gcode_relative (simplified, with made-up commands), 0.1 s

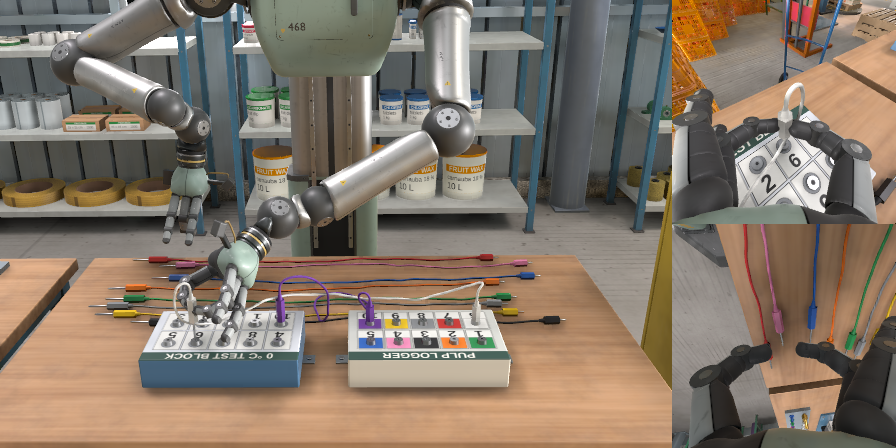R 193 -309 94, 10 -11 -99, 100 1 10, 24, tips 0 -22 129, 23 102 129, 0 20 130, -23 102 129. L 595 -210 121, 72 -56 -41, -62 -78 -3, 8, tips 0 14 128, 23 -84 143, 0 -11 132, -23 -78 145. Base. Camera 1563 67 671, -92 -3 -38, -3 100 -2

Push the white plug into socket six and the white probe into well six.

T2 G91 G1 X-1.1 Y-1.1 Z-2.0 A0.0 B0.0 C-1.0 S0.0
